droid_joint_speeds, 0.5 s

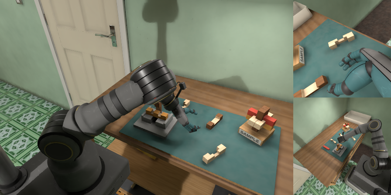R joints 57 57 58 110 77 -79 51, 486 -210 900, 68 -51 -52, -73 -46 -50, 47, tips 13 9 105, 18 69 106, 3 69 105. Torso joints 574. Base. Camera -135 -377 1462, 68 44 -58, 52 -85 -4

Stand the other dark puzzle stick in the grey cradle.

[0.00, -0.03, -0.21, 0.08, -0.49, 0.16, -0.35, 0.41, 0.000, 0.000, 0.000, 0.000, 0.000, 0.000, 0.000, 0.000, 0.000, 0.000, 0.000, 0.000, 0.000]
